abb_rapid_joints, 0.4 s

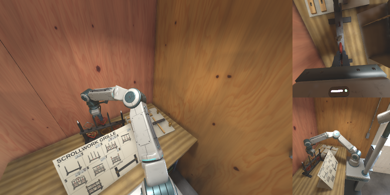R joints 22 53 59 75 -50 81 -39, 656 68 239, -2 -12 -99, -97 24 -1, 7. Torso joints 596. Base. Camera -3 99 789, 69 -48 -54, -57 -82 0
MoveAbsJ [22.1,53.4,59.3,74.6,-50.4,81.4,-38.8], vmax, fine, tool0;
g_MoveTo 6.9;
Set_torso [596.3];
Set_base [0.0,0.0,0.0];

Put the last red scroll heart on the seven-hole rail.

MoveAbsJ [21.9,54.0,58.8,74.7,-50.6,80.8,-38.7], vmax, fine, tool0;
g_MoveTo 0.3;
